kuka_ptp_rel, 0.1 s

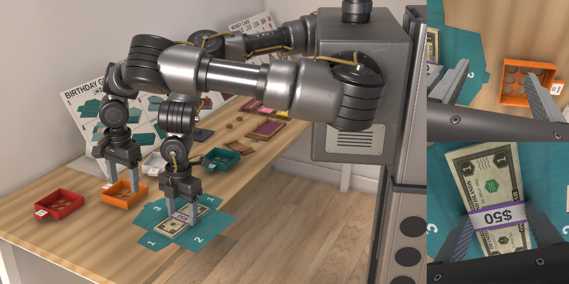R joints 88 -18 -117 74 -64 5 119, 457 93 14, 0 0 -100, -90 44 0, 65. L joints 100 2 -124 69 -61 21 43, 611 92 103, 0 0 -100, 90 -43 1, 70. Torso joints 690. Base. Camera 147 1102 736, 19 -88 -43, -98 -19 -4

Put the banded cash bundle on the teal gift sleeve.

R: GRIP(78.2)
L: GRIP(70.8)
